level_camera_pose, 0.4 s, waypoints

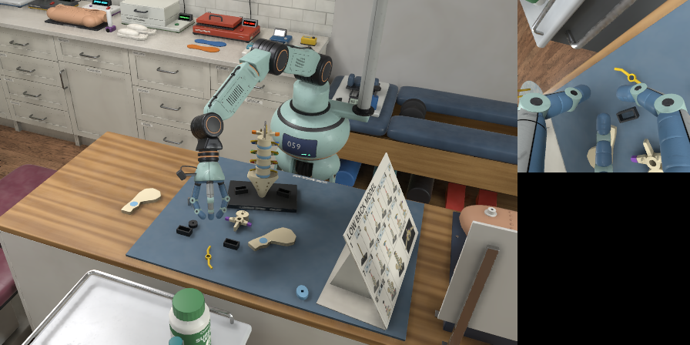R -108 897 1080, 7 80 -59, -10 59 80, 34, tips 0 -25 146, 21 13 146, -22 12 146. Base. Camera 1054, 2 57 82, 100 -3 0
R473724520507580441490559580034t500500500i500500500m500500500 B500500500

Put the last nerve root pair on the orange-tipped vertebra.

R473724520507581441490559580035m500501500 B500477500
